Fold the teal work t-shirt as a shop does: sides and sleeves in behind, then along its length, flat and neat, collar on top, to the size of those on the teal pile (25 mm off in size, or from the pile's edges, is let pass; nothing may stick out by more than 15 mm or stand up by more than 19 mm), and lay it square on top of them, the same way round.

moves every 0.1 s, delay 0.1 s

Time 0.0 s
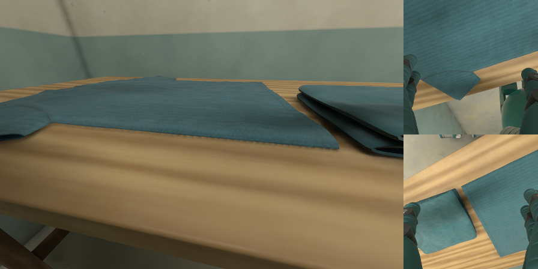C529 R522450272499600500416500555126t500425646i512574647m488574647e589416250 L454454329500600500583500444126t500575645i512426647m488426647e393417291 E534529

hold
E490497
E466489
E433479
E402469
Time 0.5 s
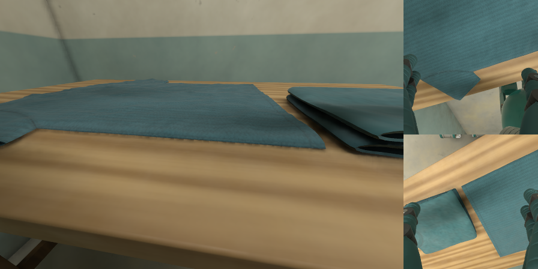C528 R520450273499600500414500551126t500425646i512574647m488574647e588416253 L449455327500600500586500448126t500575645i512426647m488426647e390417286 E531528

E382463
E380462
E395467
E426476
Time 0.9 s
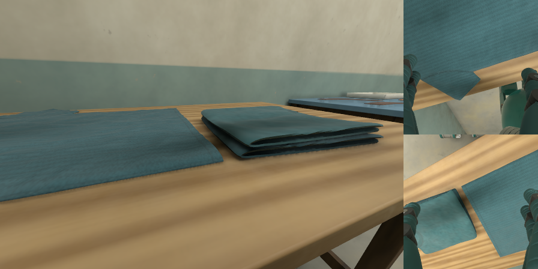C519 R492454275500600500400500501126t500425646i512574647m488574647e561420293 L404459287500600500600500498126t500575645i512426647m488426647e373422222 E501519

hold
hold
hold
hold
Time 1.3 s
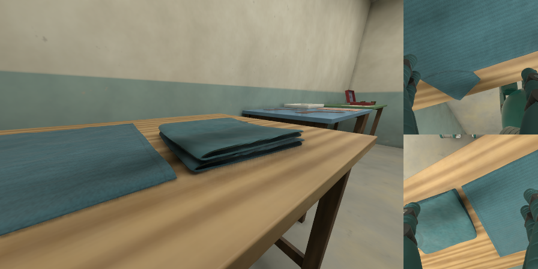C515 R482456273500600500402500482126t500425646i512574647m488574647e546422303 L393461267500600500599500517126t500575645i512426647m488426647e375424198 E490515

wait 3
B497501504
B488505514
B475509529
B462513544
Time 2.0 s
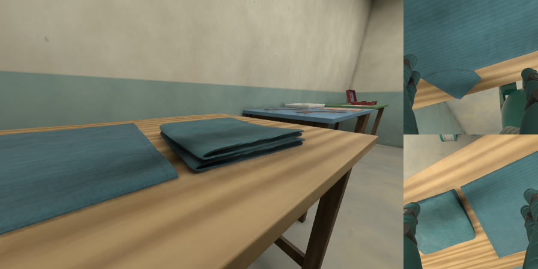C516 R482456273499600499402499482126t500425646i512574647m488574647e546422302 L393461267499600499599501517126t500575645i512426647m488426647e375423197 E490515

B452517556
B445519563
B442519567
B443518566
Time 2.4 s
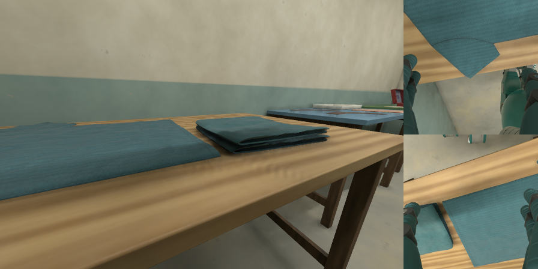C516 R482456273500600499402499482126t500425646i512574647m488574647e546422303 L393461267500600500598500517126t500575645i512426647m488426647e376424197 E490515

B447517561
B455515552
B466512541
B478508527
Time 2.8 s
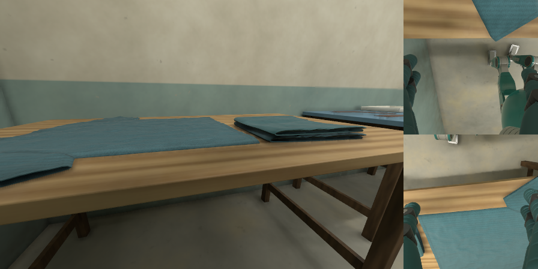C515 R482456273500600500402500482126t500425646i512574647m488574647e546422304 L393461267500600500599500517126t500575645i512426647m488426647e376424198 E490515

B491503512
hold
hold
hold
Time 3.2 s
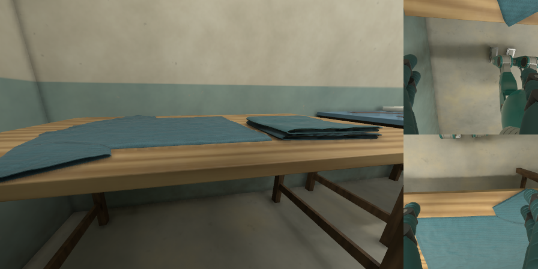C515 R482456273500600500402500482126t500425646i512574647m488574647e546422303 L393461267500600500599500517126t500575645i512426647m488426647e375424198 E490515

hold
hold
hold
hold
